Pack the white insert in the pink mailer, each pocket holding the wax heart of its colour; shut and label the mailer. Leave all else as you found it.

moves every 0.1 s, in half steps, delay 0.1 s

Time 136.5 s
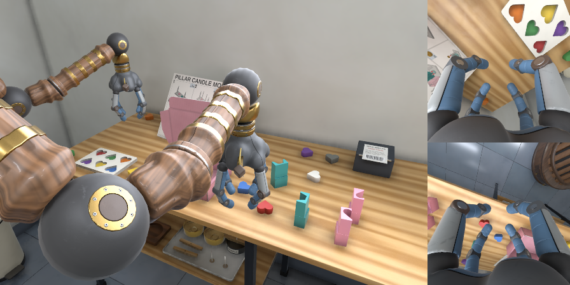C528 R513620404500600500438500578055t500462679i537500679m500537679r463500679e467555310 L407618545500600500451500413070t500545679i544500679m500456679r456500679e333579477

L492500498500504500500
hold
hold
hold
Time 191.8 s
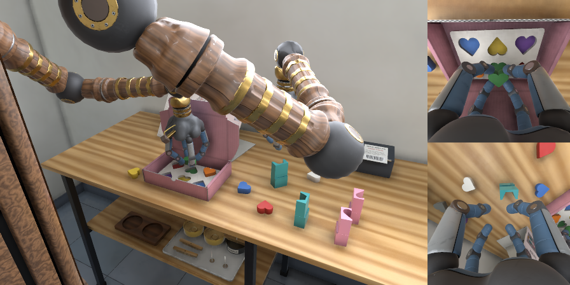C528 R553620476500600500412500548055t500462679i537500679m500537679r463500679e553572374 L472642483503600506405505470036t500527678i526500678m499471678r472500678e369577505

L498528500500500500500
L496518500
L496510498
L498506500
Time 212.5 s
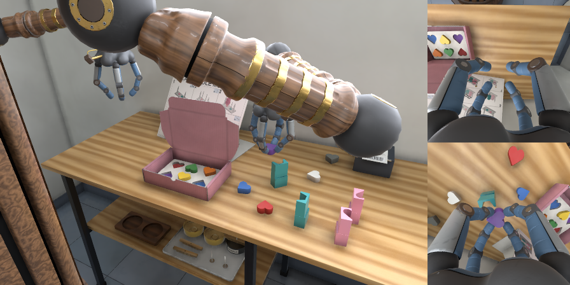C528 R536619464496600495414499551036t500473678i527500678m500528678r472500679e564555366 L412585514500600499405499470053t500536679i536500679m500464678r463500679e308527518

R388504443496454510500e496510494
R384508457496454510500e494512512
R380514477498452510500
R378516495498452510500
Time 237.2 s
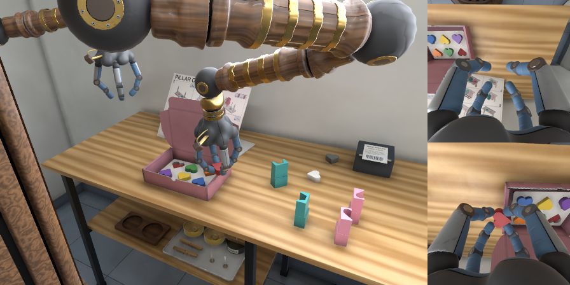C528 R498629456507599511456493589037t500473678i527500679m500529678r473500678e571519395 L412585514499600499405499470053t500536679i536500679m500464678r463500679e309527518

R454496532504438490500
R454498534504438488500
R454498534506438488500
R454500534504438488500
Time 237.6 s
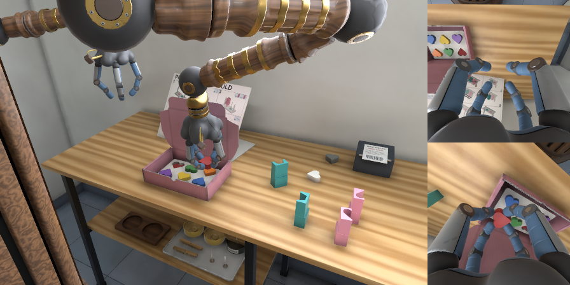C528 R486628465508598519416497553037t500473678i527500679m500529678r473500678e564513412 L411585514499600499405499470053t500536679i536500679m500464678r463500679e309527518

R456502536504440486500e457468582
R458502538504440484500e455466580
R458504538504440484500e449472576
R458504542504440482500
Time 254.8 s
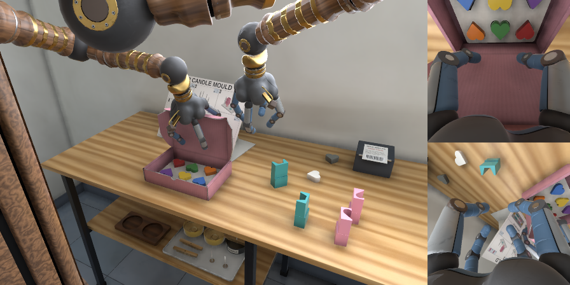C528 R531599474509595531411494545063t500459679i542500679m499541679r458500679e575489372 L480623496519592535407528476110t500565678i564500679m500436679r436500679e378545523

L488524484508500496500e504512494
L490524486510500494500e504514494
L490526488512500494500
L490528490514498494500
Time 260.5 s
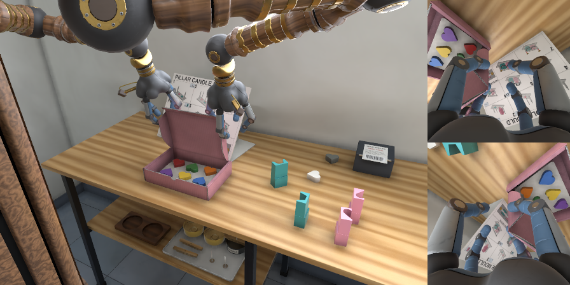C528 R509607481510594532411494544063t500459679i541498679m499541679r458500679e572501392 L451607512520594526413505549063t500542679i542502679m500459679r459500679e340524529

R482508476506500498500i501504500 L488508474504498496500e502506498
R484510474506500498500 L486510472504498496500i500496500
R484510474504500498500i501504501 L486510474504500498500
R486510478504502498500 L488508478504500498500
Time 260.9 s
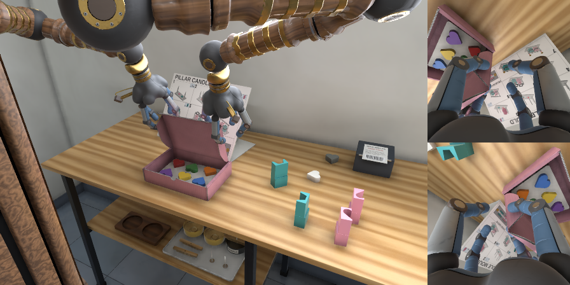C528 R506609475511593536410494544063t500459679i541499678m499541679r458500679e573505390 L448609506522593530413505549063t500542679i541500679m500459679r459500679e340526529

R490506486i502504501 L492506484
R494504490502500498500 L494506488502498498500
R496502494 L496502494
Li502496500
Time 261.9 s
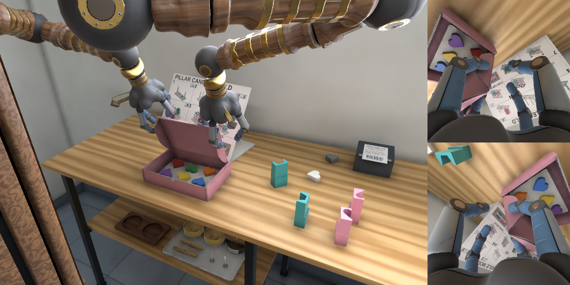C528 R505611473513592537410495544063t500459679i541500679m499541679r458500679e573507389 L447611504523592531413505549063t500542679i541500678m500459679r459500679e339527528

R490510486506500498500 L492510484506500496500
R488514480508500496500e498526496 L490514480508500496500
R486520476508502496500e500532494 L488520474508500496500
R484524474510502496500 L486524472508498496500
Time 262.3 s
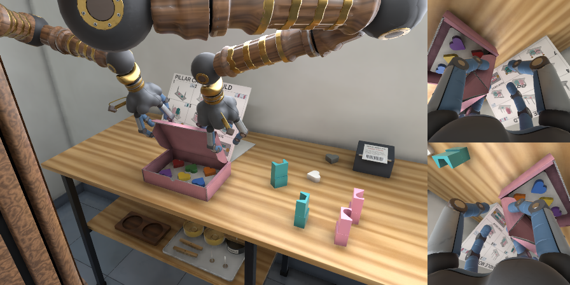C528 R503614469515590542410494544063t500459679i541500679m499541679r458500679e573512387 L445614500526590536413505549063t500542679i542500679m500459679r459500679e339531527

R484526474510500494500 L486526474510498494500
R486528476510500494500 L488526476510500494500
R486530478510502494500i503503500 L488530478510500494500
R488530480510502494500 L488532480510498494500
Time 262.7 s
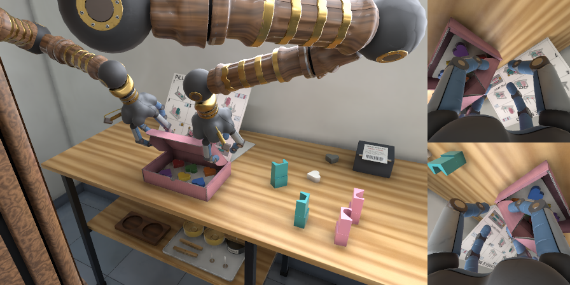C528 R501619465518586548410495543063t500459679i542500679m499541679r458500679e573523384 L443619496529586542413505550063t500542679i542500679m500459679r459500679e340538526

R488532482510500496500m502501499 L488532480510498494500i501498500
R490532484510500496500 L490532484510500496500
R494532484508500494500 L490532486508500496500
R494530486508500494500i500503500m503501500 L490528490508500496500i499498500m502499501e506518494
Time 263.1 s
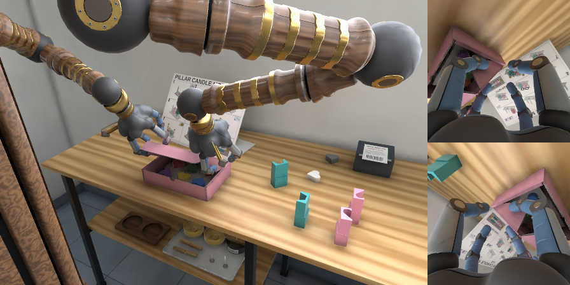C528 R499626462521582554410495543064t500459679i544500679m498542678r458500679e571532381 L441626493532582548414505550063t500542679i544500679m498459678r459500679e341545523

R496522492506502496500i499503500m504501501 L492520492m503499501
R498514494i498503500 L496514494502500498500i498498500
Ri497503500 Lm504499501
R498502498500500500500m505500501 Li498498499
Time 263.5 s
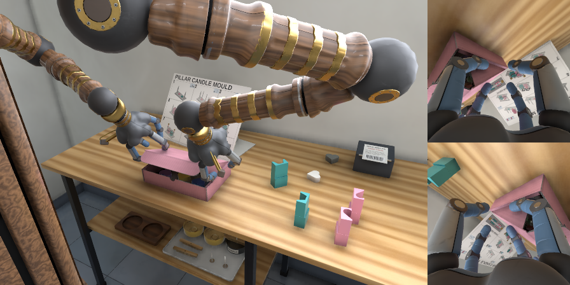C528 R499629461522580556410495543064t500459679i545501679m498542678r458500679e571536379 L440629492534580550414505550063t500542679i544500680m498459679r459500679e341547523

Ri496502499 Lm505499500
Rm505500501 Li497498499
Ri496502499
L498492500m504499500
L498482502i498499499
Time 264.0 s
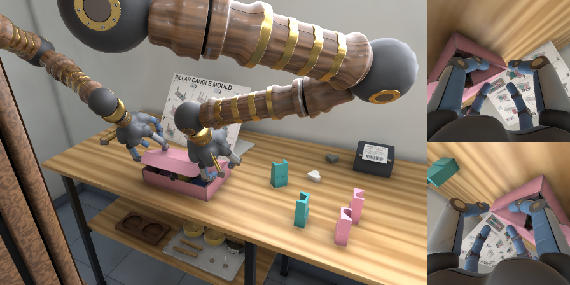C528 R499629461522580556410495543064t500459679i542501679m499542679r458500679e571536379 L440629492534580550414505550064t500542679i542499679m500458679r459500679e341546523

Ri497501499m505500500 L500462504500498500500i498499500
L506444502498494498500t500502500i501500500m498498500r498500500
L516436490492486496500i503501500
Rm506501500 L526436476486476492500m497499500
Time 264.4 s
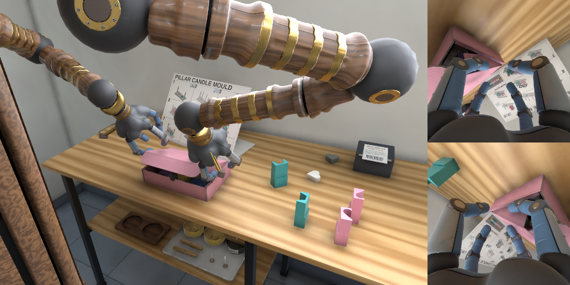C528 R499629461522580556410495543063t500459679i541500679m499541679r458500679e571536379 L441620492533580550412506547066t500543679i541501679m502457679r458500679e341545524

L534450454478462488500i503499500e544564478
L536468438472452486500e560590462
L533488428470446486500e568602451
Ri499502500 L531504422472444488500e580576459
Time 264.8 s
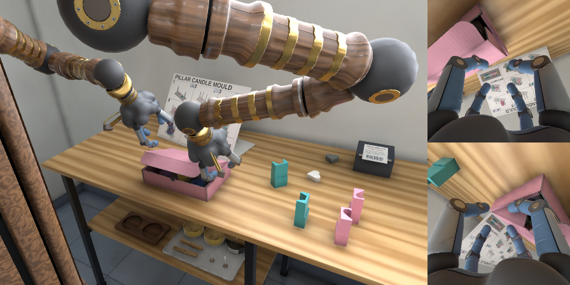C528 R499629461522580556410495543064t500459679i541500679m500542679r458500679e571536379 L449611482526586543404521517068t500544679i544500678m500456679r457500679e353562517

L529520424476450490500e586538475
L527534428482460492500e578514487
L518544442488474494500e564496496
Ri500502500 L510546456494486496500e552476508
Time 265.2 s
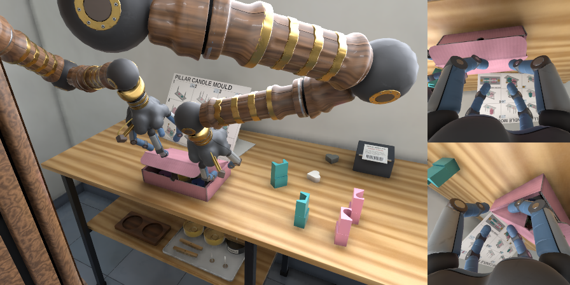C528 R499629461522580556410494543064t500459679i541500679m501542679r458500679e571536379 L455616466519591536406527480068t500544679i544500678m500456679r457500679e370567513

Ri500501500 L500542472e536466516
L494530484e524464516
Rm502500500 L492518492i500500501e510478512
L494510496e500494504
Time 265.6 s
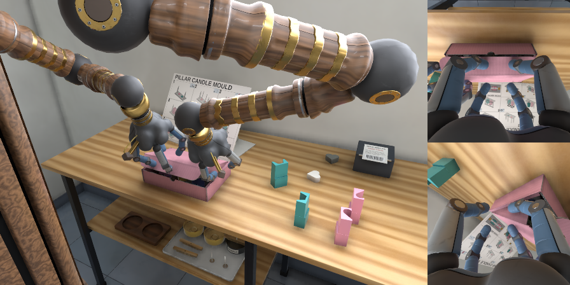C528 R499629461522580556410495543064t500459679i541501679m503542679r458500679e570536379 L455625460518591536407528476068t500543679i544500678m500456679r457500679e377561515

Rm500499500 L496504498e496500500
Rm499499500 Le496498500
Ri501501500m497500500
Ri501500500m497500500
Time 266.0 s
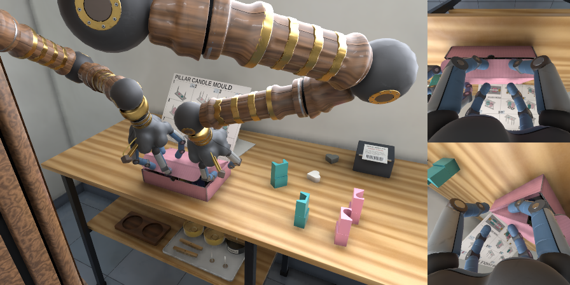C528 R499629461522580556410495543064t500459679i541501679m502542679r458500679e570536379 L455625460518592536407528476068t500543679i543499679m500456679r457500679e376561515

hold
R500492500m499500500 Li502501501
R502482502
R506468510500502502500
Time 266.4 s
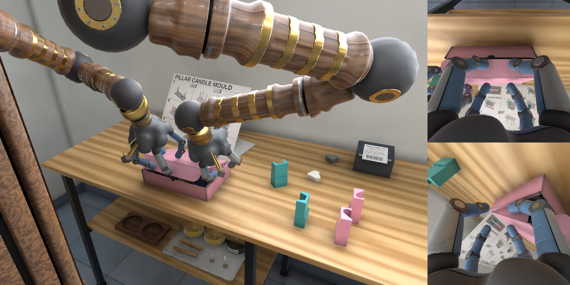C528 R499628461522580556410495543064t500459679i542500679m500542679r458500679e571535379 L455625460518592535407528476068t500543679i543500679m500456679r457500679e376561515

R510456520500506504500t500502500i497500500m500497500r503500500e508466506
R512454532500516512500t500508500i492500500m500491500r508500500e506474504 Li502501500
R510462542500528522500t500511500i488500500m500488500r512500500e504492496
R508474544500538532500t500511500i488500500m500487500r512500500
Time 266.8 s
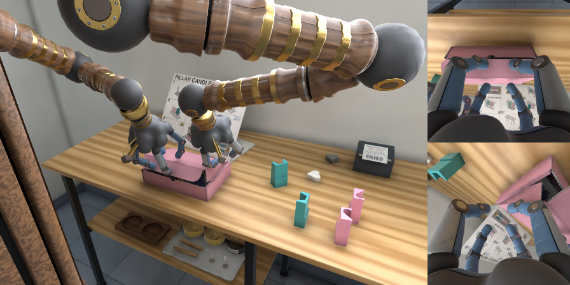C528 R502618469520583552419484557045t500468679i533500679m500533679r467500679e572530379 L455625460518592536407528476068t500543679i544500679m500456679r457500679e376561515

R504486544500546536500t500501500i497500499m500496499r503500499
R500494540498550538500t500508496i487500494m500486494r513500494
R498498538496552538500t500504500i495500500m500496500r505500500
R494500538496552536500t500502501i499500501r502500501
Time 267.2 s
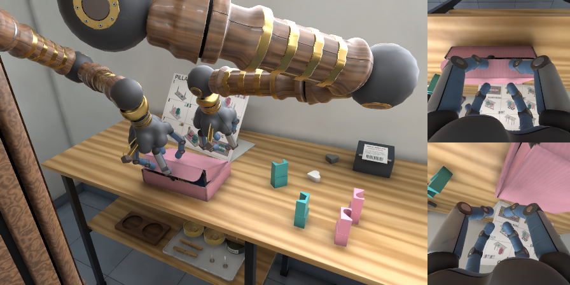C528 R502618477513589543454467583029t500474678i524500677m500523677r476500677e569542377 L455625460518592536407528476068t500543679i544501679m500456679r457500679e376561515

R490502538496552534500t500500502i501500503r499500503e474562516
R490504538494554532500t500505498i493500497m500492497r507500497e472560524
R488504536494556530500t500512494i482500491m500481490r518500491e466562528
R484506536492556528500t500501500i498500499m500498499r502500499e462562532 Li500500501
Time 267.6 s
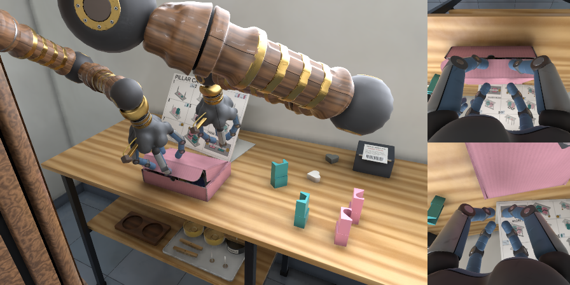C528 R500619485507594533501466594012t500482675i514500673m500513673r486500673e563555381 L455625460518592536407528476068t500543679i545501679m500456679r457500679e376561515

R482508534492556528500t500496503i507500504m500508504r493500504e460558534
R480510534490556526500e460554538
R480512534490558524500e458550540
R478512534488558524500
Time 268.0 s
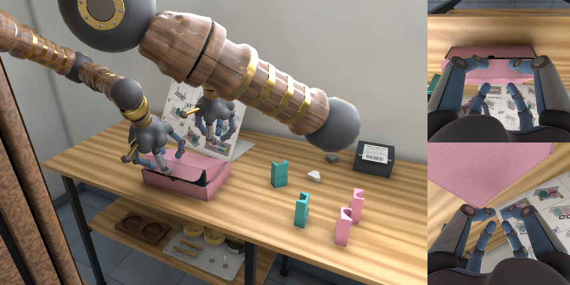C528 R496621492501597525541477588028t500476679i524500679m500523679r476500679e553567389 L455625460518592535407528476068t500543679i544500679m500456679r457500679e377561515

R478512534488558522500 Li500499500
R476514532486558520500
R476514532484558518500e456530546
R474516532484556516500e460522550 Li500499499
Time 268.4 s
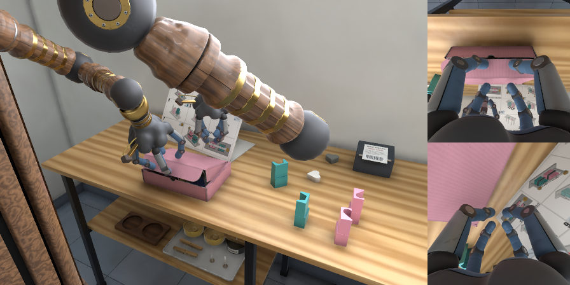C528 R491625499493599514578496563029t500475679i524500679m500524679r476500679e543576398 L455625460518592535407528476068t500543679i544500679m500456679r457500679e377561515

R472518536486554514500e460518548
R468524540488544512500
R466530540490532508500
R468540530496518502500
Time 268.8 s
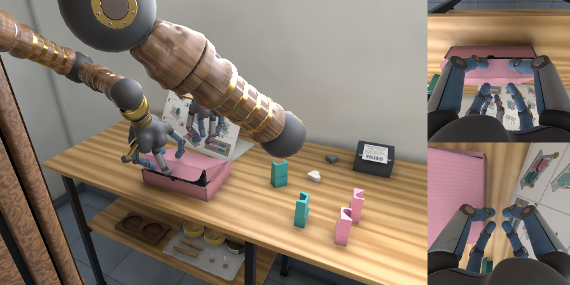C528 R484631508488599506595510531029t500475679i524500679m500524679r476500679e534579409 L455625460518592536407528476068t500543679i544500678m500456679r457500679e377561515

R474546518500508500500
R482546502 L500500500i499500500
R490540492e492512490 L502502502
R492528486 L504504510
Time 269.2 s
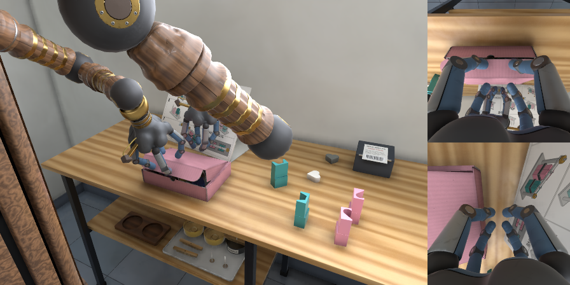C528 R481640509488599506595510529029t500475679i524500679m500524679r476500679e530583409 L455626461518592535407528476068t500544679i544500678m500456679r457500679e377561515

R494520486 L508506516500500500500i499500501
R496510490 L510508520498500500500
R494508494r497499501 L510508524498498500500
R494508496r495498502 L512508526498498502500
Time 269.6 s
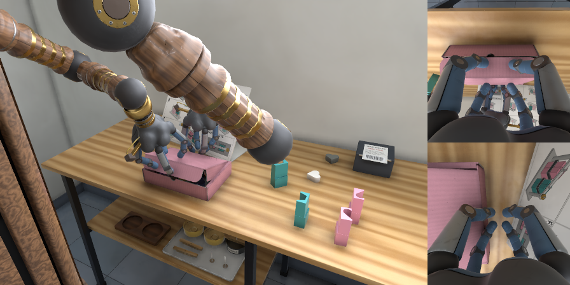C528 R480642507488599506595510529029t500475679i524500679m500524679r480502677e529584408 L457627465518592534407527475068t500544679i547503680m500456679r457500679e374560516

R496508496r493497503 L512506524498500502500i496497499
Rr492496503 L512506522498500500500i495496498
Rr491496504 L510504520t500499499i495496498
Rr490496504 L508504518500500500500i494495498
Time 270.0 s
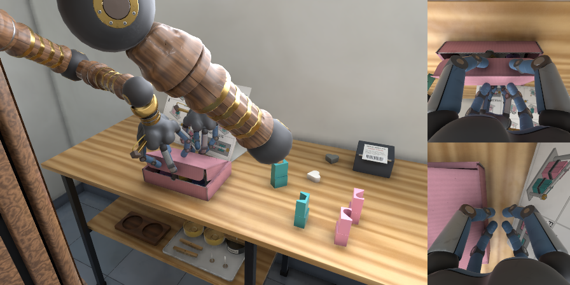C528 R480642507488599505595510529029t500475679i524500679m500524679r481502677e529584408 L459628468516593532407525475069t500545679i546502679m500456679r457500679e372559517

Rr489495504
Rr488495504 L504502508t500498500
Rr487494505 Lt500498499i494498498m500504499r503500499
Rr486494505 L502500506t500495498i491499497m500508497r508500497
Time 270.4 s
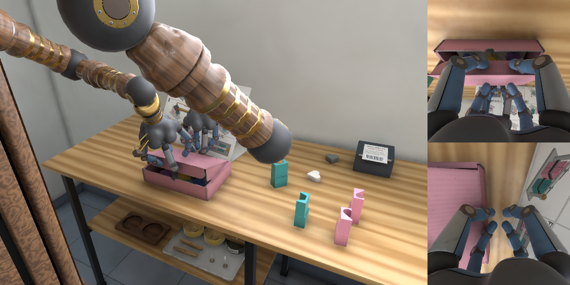C528 R480642507488599505595510530029t500475679i524500679m500524679r480502677e529584408 L459629469516594531406524475069t500545679i545501679m500457679r457500678e372559517

Rr485494505 Lt500493498i489499497m500510497r510500497
Rr485494505 Lt500492498i488499496m500509497r509500497
Rr484493505
Rr484493506 Lt500496499i493499498m501501500r501500500
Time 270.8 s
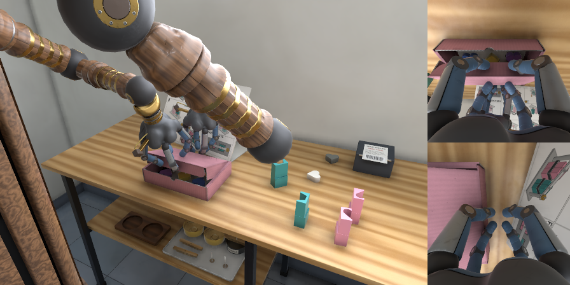C528 R480642507488599505595510530029t500475679i524500679m500524679r479501678e529584408 L460629469516594531407525475057t500542678i541501677m499466676r466500675e372559517

Rr483493506 Lt500498500i496499499m501498501r497501501
Rr483493506 Lt500500501i499499500m501495502r495501502
Rr483492505 L500504502t500501500i500499500m501494502r494501502e500494504
Rr483492505 L500508502500500500500t500501500i501498501r495500502
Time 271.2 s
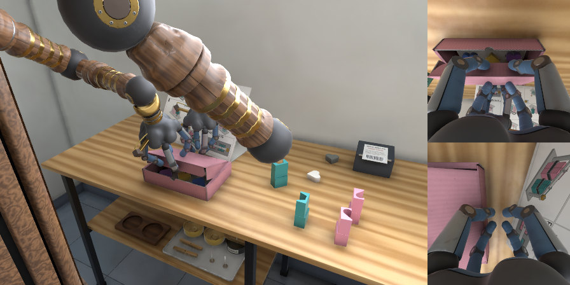C528 R480642507488599505595510530029t500475679i524500679m500524679r478501678e529584408 L460629469516594531407525475062t500543678i542502678m500462677r461500677e372558518

Rr482492505 L500514500i501498501m500497501
L498520498500500500500m500499500r499500500
Rr482492505 L498524498498500500500t500498499i497497499m500502499r503500499
Rr481492505 L498524498496500502500t500498499i497497499r502501499
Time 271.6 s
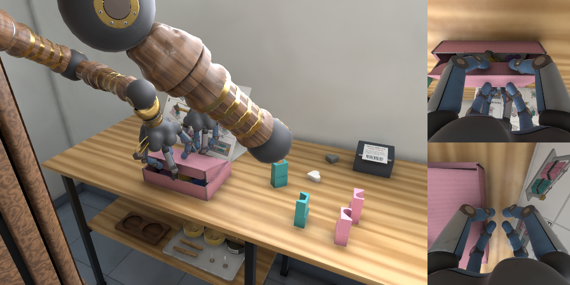C528 R480642507488599505595510530029t500475679i524500679m500524679r477500678e529584408 L459632469516594531407525474066t500546679i544503679m500460677r460499677e372560517

L494522494492500506500t500498499i499499499m500501500r501500500
L492520488486500508500t500499500i500499500m501499501r499501501
Rr481493505 L492514486482500510500t500499500i500499500m501499501r499502501
Rr482493505 L492510486478500512500t500500499i500499499m502498500r499503500
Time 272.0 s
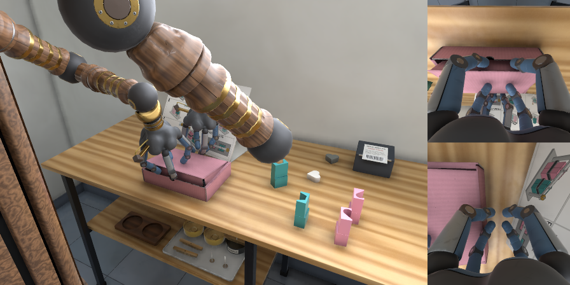C528 R480642507488599505595510530029t500475679i524500679m500524679r473498679e529584408 L458636466512597522406518472071t500549680i547505679m497459677r457496678e370561516

L494510490474500514500i500498499m503498500r499504500
Rr486496505 L498512496474500514500i499498499e490500502
Rr488497504 L500510498476500514500r499504501
Rr490498503 L500510498476500512500i498498500m502499501
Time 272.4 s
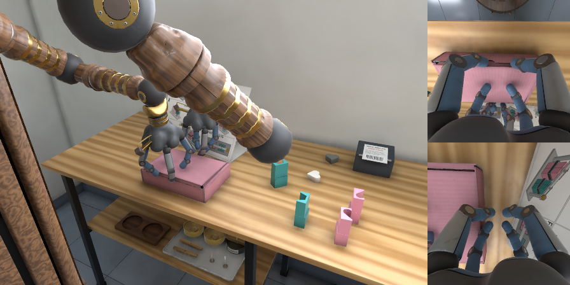C528 R480642507488599505595510530029t500475679i524500679m500524679r470497681e529584408 L457637465503600507405505470071t500548678i547503679m499457677r457498677e368562516

Rr491499503 L500510498480500510500t500499500r500504501
Rr492500502 L498506498488500506500t500498500r500504500
Rr493500502 L496506496494500504500i501500500
Rr494500502 L496506494496500502500i501500500r500504501
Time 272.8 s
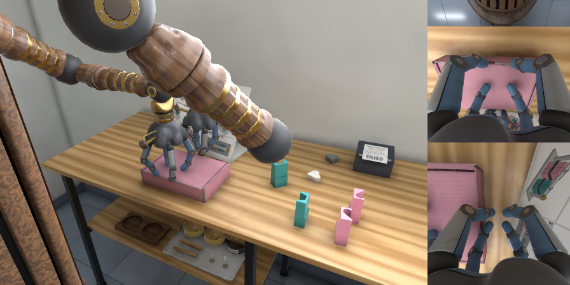C528 R480642507488599505595510530029t500475679i524500679m500524679r471498681e529584408 L457638465499600498405498470071t500546678i546502679m500456678r457501678e367562516

Rr495501502 Lm500501500r499501501
Rr495501502 L498504496
Rr496500501 Li500501500
Rr496499501
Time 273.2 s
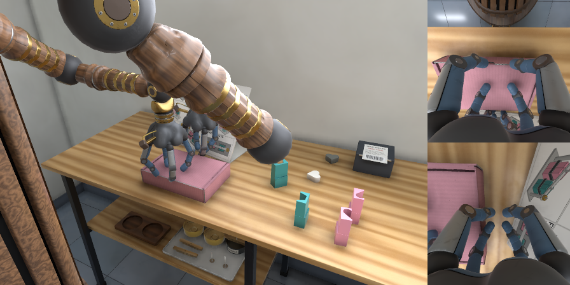C528 R480643507488599505595510529029t500475679i524500679m500524679r472501680e529584408 L457638465499600497405498470070t500546678i546502679m500457678r457502678e367563516

R498502496r497498501 L498502496r499500501
R498494498 L498496496r499499501
R500484500r497498501 L496488496
R502464502r499498500 L494474502i501500500m500499500r498499500
